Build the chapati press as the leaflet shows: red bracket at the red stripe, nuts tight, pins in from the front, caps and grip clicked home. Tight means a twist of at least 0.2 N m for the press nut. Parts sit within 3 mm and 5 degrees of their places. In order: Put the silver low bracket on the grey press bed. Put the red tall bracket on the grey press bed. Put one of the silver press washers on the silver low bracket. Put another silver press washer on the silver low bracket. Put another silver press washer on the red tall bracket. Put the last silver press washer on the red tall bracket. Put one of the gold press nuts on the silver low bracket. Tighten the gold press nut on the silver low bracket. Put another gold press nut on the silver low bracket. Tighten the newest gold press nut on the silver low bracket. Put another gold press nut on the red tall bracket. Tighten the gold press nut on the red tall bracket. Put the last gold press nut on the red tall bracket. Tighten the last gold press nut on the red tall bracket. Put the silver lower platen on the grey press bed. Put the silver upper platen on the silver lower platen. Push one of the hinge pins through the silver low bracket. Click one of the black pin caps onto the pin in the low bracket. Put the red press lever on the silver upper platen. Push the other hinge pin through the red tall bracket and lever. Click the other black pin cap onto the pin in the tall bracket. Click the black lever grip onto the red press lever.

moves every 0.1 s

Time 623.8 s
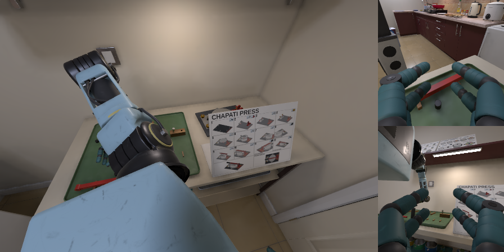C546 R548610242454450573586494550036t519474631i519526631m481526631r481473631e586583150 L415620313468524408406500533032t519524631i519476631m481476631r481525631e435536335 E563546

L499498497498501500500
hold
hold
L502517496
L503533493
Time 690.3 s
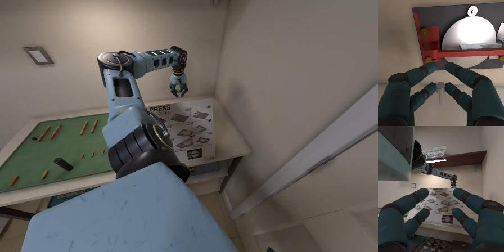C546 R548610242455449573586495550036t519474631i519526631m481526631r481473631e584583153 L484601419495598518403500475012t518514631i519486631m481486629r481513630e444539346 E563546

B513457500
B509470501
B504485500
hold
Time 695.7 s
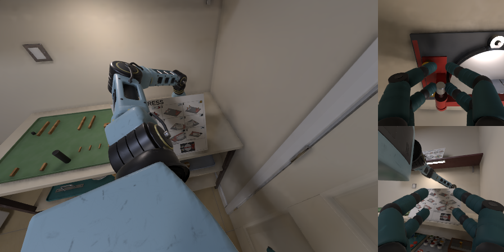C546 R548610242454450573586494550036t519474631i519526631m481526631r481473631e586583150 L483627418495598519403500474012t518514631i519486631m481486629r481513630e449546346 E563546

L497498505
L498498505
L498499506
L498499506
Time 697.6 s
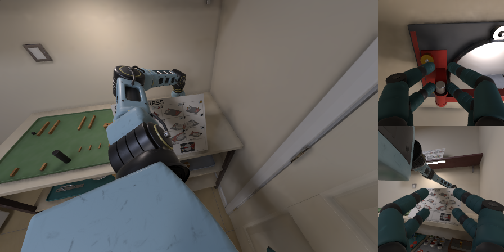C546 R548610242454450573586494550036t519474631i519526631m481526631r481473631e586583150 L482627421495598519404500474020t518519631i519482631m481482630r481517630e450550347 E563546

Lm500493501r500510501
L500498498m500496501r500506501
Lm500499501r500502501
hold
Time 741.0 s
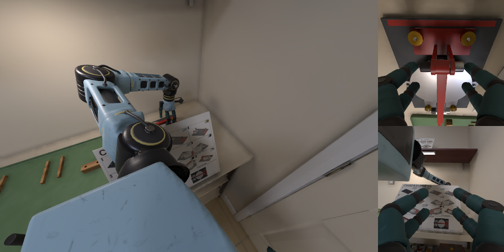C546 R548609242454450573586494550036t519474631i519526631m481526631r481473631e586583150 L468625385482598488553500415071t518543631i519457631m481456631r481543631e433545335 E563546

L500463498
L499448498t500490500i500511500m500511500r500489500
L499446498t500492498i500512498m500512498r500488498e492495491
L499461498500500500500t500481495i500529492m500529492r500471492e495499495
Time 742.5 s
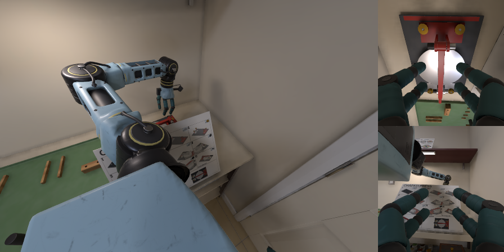C546 R548609242455450573586495550036t519474631i519526631m481526631r481473631e586583149 L467606385482598489553500415045t518531631i519469631m481469631r481531631e429543332 E563546

L499498498 B475497514
B462495521
B451494527
B443493532
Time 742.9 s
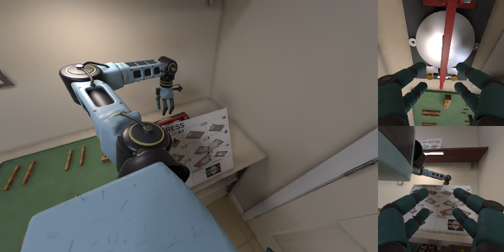C546 R547609241454450573586494550036t519474631i519526631m481526631r481473631e587582150 L467606384483598489553500415045t518531631i519469631m481469631r481531631e432542333 E563546

B437492536
B434491538
B434491538
B437492536
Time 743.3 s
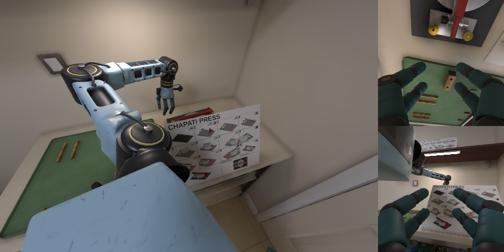C546 R548609242454450573586494550036t519474631i519526631m481526631r481473631e589583150 L468606384483598489553500415045t518531631i519469631m481469631r481531631e434543334 E563546

B443493532
B452494527
B463495521
B475497514
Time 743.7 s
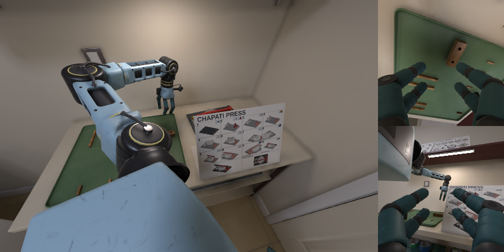C546 R549609242454450573586494550036t519474631i519526631m481526631r481473631e588583151 L468606385483598489553500415045t518531631i519469631m481469631r481531631e433543333 E563546

B488499507
hold
hold
L501500500
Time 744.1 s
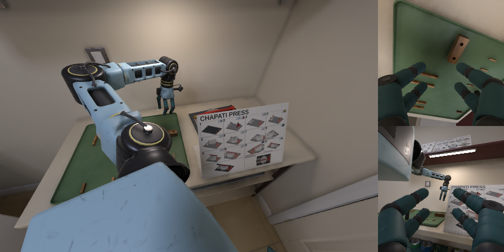C546 R548609242455450573586495550036t519474631i519526631m481526631r481473631e586583149 L468606385482598489553500415045t518531631i519469631m481469631r481531631e429543331 E563546

hold
hold
hold
hold
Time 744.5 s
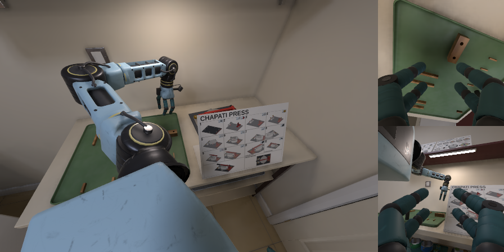C546 R548609242454450573586494550036t519474631i519526631m481526631r481473631e587583150 L468606385483598489553500415045t518531631i519469631m481469631r481531631e430543332 E563546

hold
L494506489498487504500
L488511479496475509500
L484515470495464513500
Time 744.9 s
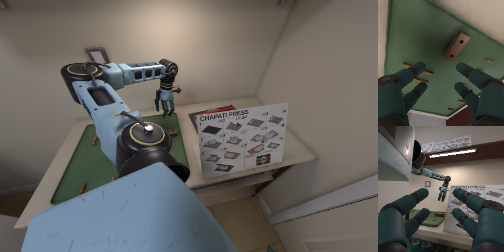C546 R548609242454450573586494550036t519474631i519526631m481526631r481473631e586583150 L465608381479596483566501425045t518531631i519469631m481469631r481531631e429542331 E563546

L484515468495462515500
L484514467495461516500
L484512468496462518500e499500499
L483510468496462519500e499500499
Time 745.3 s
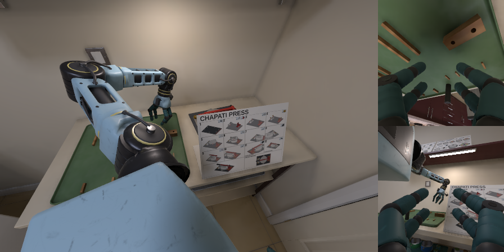C546 R548609242454450573586494550036t519474631i519526631m481526631r481473631e586583150 L460613370473590467591513461045t518531631i519469631m481469631r481531631e429541331 E563546

L484508468497463521500
L484506467498464522500
L484505467498465524500
L484504468499466525500
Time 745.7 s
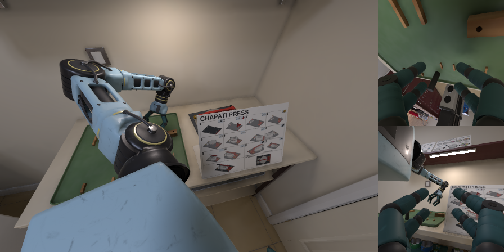C546 R548609242454450573586494550036t519474631i519526631m481526631r481473631e586583150 L455615359467582452593537499045t518531631i519469631m481469631r481531631e429540330 E563546

L484502469499466526500
L484501469500468527500
L484499469501468528500
L484498469501470529500e500497499
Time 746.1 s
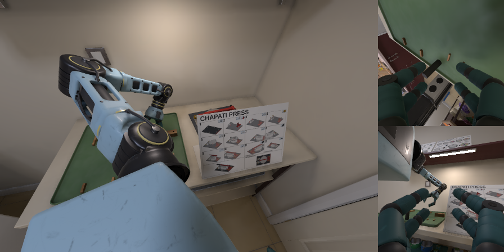C546 R548609242454450573586494550036t519474631i519526631m481526631r481473631e586583150 L449616349464571439571563531045t518531631i519469631m481469631r481531631e429537330 E563546

L485497470501470530500e503492500
L486496471501471531500e506489502
L486494471501472532500
L487493472501474533500
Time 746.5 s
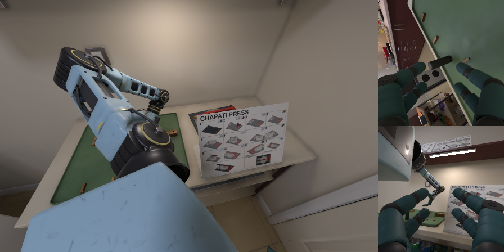C546 R548609242454450573586494550036t519474631i519526631m481526631r481473631e586583150 L445614339463558428531581550045t518531631i519469631m481469631r481531631e431534330 E563546

L487492472501475534500
L487491473502476535500
L488490473502477535500
L489489474502478536500
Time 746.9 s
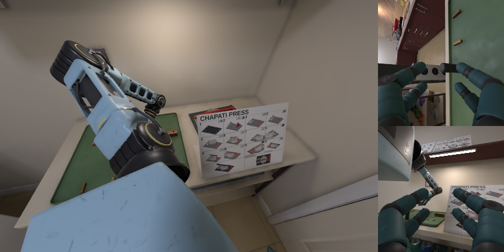C546 R548609242454450573586494550036t519474631i519526631m481526631r481473631e586583150 L441611330464545418482583553045t518531631i519469631m481469631r481531631e432531330 E563546

L490489475501478536500e511489505
L490488476501479537500
L491488476501481538500
L491487477501482539500
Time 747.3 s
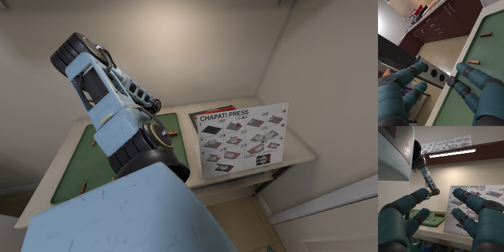C546 R548609242454450573586494550036t519474631i519526631m481526631r481473631e586583150 L438607322468531411438564545045t518531631i519469631m481469631r481531631e436527332 E563546

L492486477501483539500
L493485478501484539500
L496485479500485539500
L499484481500487540500
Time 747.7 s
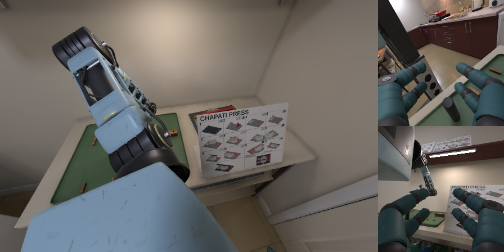C546 R548609242454449573586494550036t519474631i519526631m481526631r481473631e586583150 L436602315474518405409528531045t518531631i519469631m481469631r481531631e439524333 E563546

L501485483499488538500e507496503
L501489488499492527500
L501494493499495515500
hold
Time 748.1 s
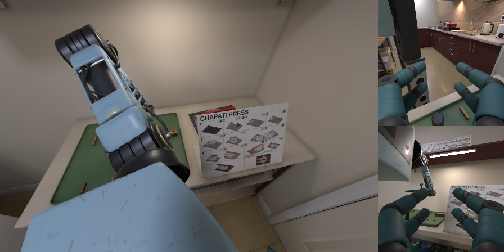C546 R548609242454450573586494550036t519474631i519526631m481526631r481473631e586583150 L436598311478510403402500522045t518531631i519469631m481469631r481531631e440523333 E563546

hold
hold
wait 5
L502520500501500499500
L504540500
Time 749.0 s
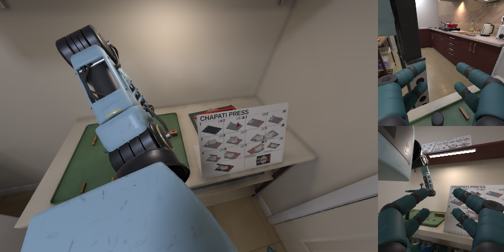C546 R548609242454449573586494550036t519474631i519526631m481526631r481473631e586583150 L436599311478510403402500522045t518531631i519469631m481469631r481531631e441524334 E563546

L505556500
L504560500
L502560499
L500557498
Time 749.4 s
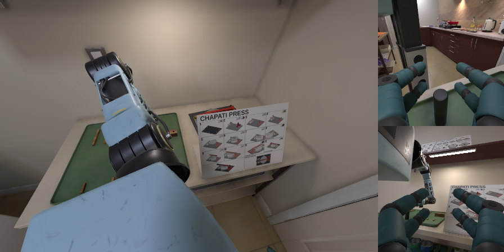C546 R548609242454450573586494550036t519474631i519526631m481526631r481473631e586583150 L438619311479510403402500521045t518531631i519469631m481469631r481531631e443541342 E563546

L500546498
L500534498
L500519499
hold
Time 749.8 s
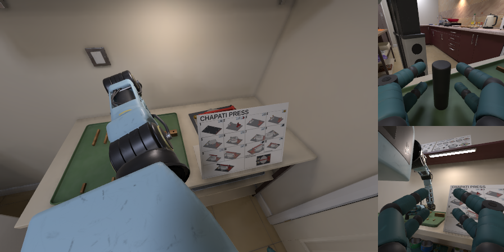C546 R548609242454450573586494550036t519474631i519526631m481526631r481473631e586583150 L438632311479510403402500521045t518531631i519469631m481469631r481531631e446553344 E563546

hold
hold
hold
Lt500495500i500505500m500505500r500495500
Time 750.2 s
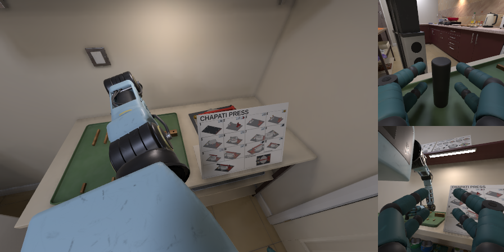C546 R548609242454450573586494550036t519474631i519526631m481526631r481473631e586583150 L438633311479511403402500522045t518531631i519469631m481469631r481531631e446553345 E563546

hold
Lm500505500
Lt500495500i500505500m500505500r500495500
Lt500495500i500505500m500505500r500495500
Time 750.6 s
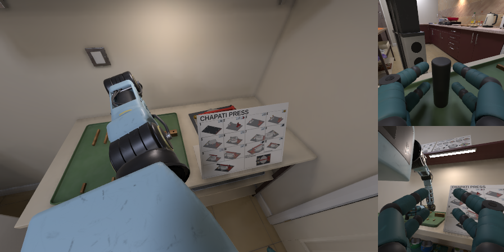C546 R548609242454450573586494550036t519474631i519526631m481526631r481473631e586583150 L438632311478511403402500522033t518524631i519475631m481475631r481525631e446553345 E563546

Li500505500m500505500r500495500
Lt500496500i500505500m500505500r500495500
Lt500496500i500505500m500505500r500495500
Lt500496500i500505500m500505500r500495500
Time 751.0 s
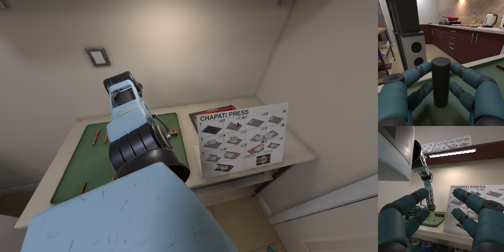C546 R548609242454450573586494550036t519474631i519526631m481526631r481473631e586583150 L438632311478511403402500522023t518519631i519480631m481480631r481520631e446553345 E563546

Lt500496500i500505500m500505500r500500501
Lt500497499i500505498m500505498r500495498
Lt500490496i500515494m500516494r500483494
Lt500484493i500525488m500525488r500473487
Lt500482492i500527486m500527486r500471486
Lr500473487
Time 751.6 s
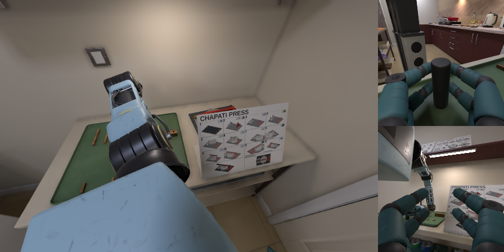C546 R548609242454450573586494550036t519474631i519526631m481526631r481473631e586583150 L438632311478511403402500522017t518516630i519483630m481483630r481517630e446553345 E563546

Lt500484493i500526487
Li500525488m500526487
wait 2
L499493499
L499484499
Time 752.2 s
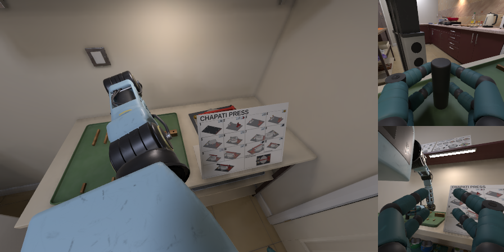C546 R548609242454450573586494550036t519474631i519526631m481526631r481473631e586583150 L438632311478511403402500522016t518516630i519484630m481483630r481517630e446553344 E563546

L500468499
L500456499
L500451502503502499500e487454485
L500455507506505498500
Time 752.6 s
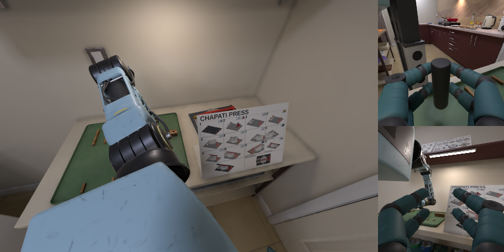C546 R548609242454449573586494550036t519474631i519526631m481526631r481473631e586583150 L438618312477513404403500523016t518516630i519484630m481483630r481517630e443541342 E563546

L500470519513510495500
L501488530520514492500
L504502542526518490500
L508509549528520488500
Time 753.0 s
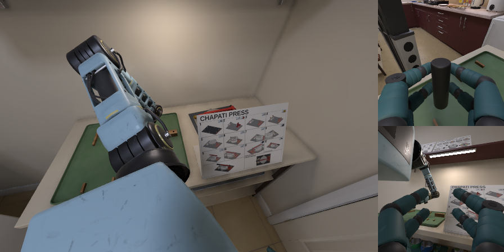C546 R548609242454449573586494550036t519474631i519526631m481526631r481473631e586583150 L438615323464537414408501539016t518516629i519484630m481483630r481517630e440529336 E563546

L513510555529521485500
L518509558528522484500
L524506559527521483500
L529503559525520482500e494497493
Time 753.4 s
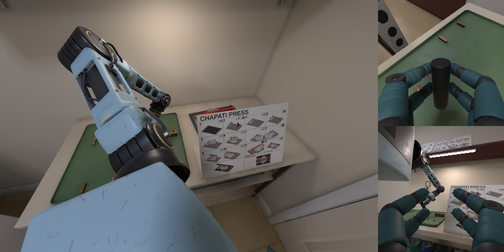C546 R548609242454449573586494550036t519474631i519526631m481526631r481473631e586583150 L444618343456567440420501561016t518516629i519484630m481483630r481517630e439525333 E563546

L534499557523519481500e493500494
L537497555521518481500
L541494551519517481500
L544491549517517480500
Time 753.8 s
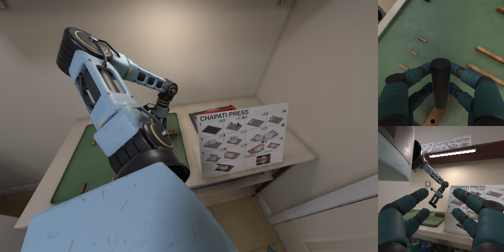C546 R548609242454450573586494550036t519474631i519526631m481526631r481473631e586583150 L457618362463587467435501576016t518516629i519484630m481483630r481517630e437525332 E563546

L547488546516517480500
L549486543515516480500
L551484540513515480500
L552481536512515479500
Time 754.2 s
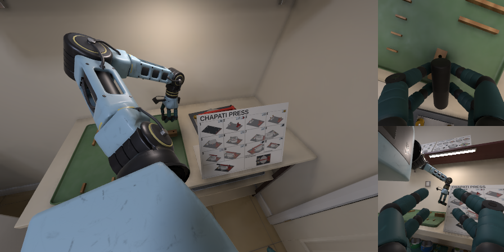C546 R548609242454450573586494550036t519474631i519526631m481526631r481473631e586583150 L474613377479597487450501587016t518516629i519484630m481483630r481517630e437527333 E563546

L554479533511515479500e499515506
L555476530510515479500
L556475528510514479500
L554476525509514480500
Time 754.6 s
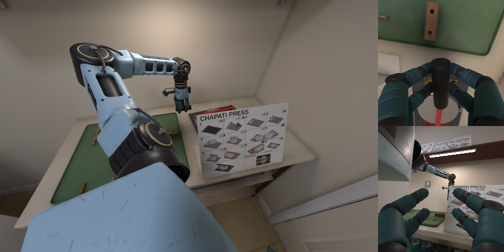C546 R548609242454450573586494550036t519474631i519526631m481526631r481473631e586583150 L492606388501600500466501594016t518516629i519484630m481483630r481517630e438532336 E563546

L539483517506510486500
Lt500485494r500473486
L507496502
L501498499501500498500
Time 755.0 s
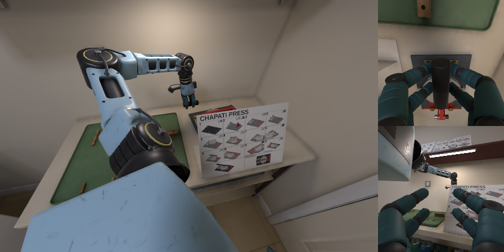C546 R548609242454450573586494550036t519474631i519526631m481526631r481473631e586583149 L500603392510599503472500596016t518516629i519484630m481483630r481517630e439535338 E563546

hold
hold
L500499499
L499510500
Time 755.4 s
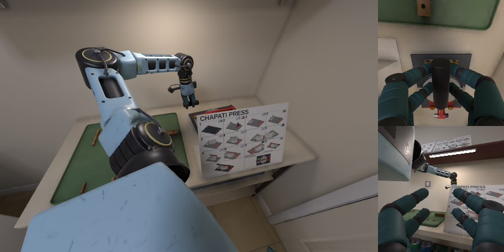C546 R548609242454450573586494550036t519474631i519526631m481526631r481473631e586583150 L500603392512599504472500596016t518516629i519484630m481483630r481517630e439535338 E563546

L497530503500501499500
L495547504500502499500
L494556505501503499500
L495553504
